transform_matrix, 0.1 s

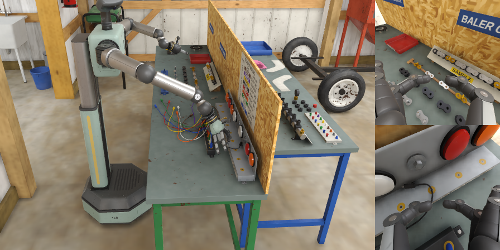R 740 -604 75, 56 -29 -77, -44 -90 2, 19, tips 0 -19 128, 23 103 129, 0 17 130, -23 102 129. L 561 515 228, 73 50 -47, 57 -82 1, 25, tips 0 23 129, 23 -102 129, 0 -20 131, -23 -103 129. Base. Camera 429 -2124 1057, 5 87 -49, 100 -6 0
right matrix: 0.701 -0.440 0.561 0.740 -0.330 -0.898 -0.292 -0.604 0.633 0.019 -0.774 0.075; gripper: 0.019; thumb: 0.000 -0.019 0.128; index: 0.023 0.103 0.129; middle: 0.000 0.017 0.130; ring: -0.023 0.102 0.129
left matrix: 0.379 0.568 0.730 0.561 0.273 -0.823 0.498 0.515 0.884 0.011 -0.467 0.228; gripper: 0.025; thumb: 0.000 0.023 0.129; index: 0.023 -0.102 0.129; middle: 0.000 -0.020 0.131; ring: -0.023 -0.103 0.129
base: 0.000 0.000 0.000

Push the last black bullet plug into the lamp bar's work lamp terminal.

right matrix: 0.733 -0.424 0.532 0.760 -0.331 -0.905 -0.265 -0.603 0.594 0.018 -0.804 0.057; gripper: 0.018; thumb: 0.000 -0.019 0.129; index: 0.023 0.102 0.129; middle: 0.000 0.018 0.130; ring: -0.023 0.103 0.129
left matrix: 0.380 0.568 0.730 0.562 0.275 -0.823 0.497 0.515 0.883 0.012 -0.469 0.227; middle: 0.000 -0.020 0.130
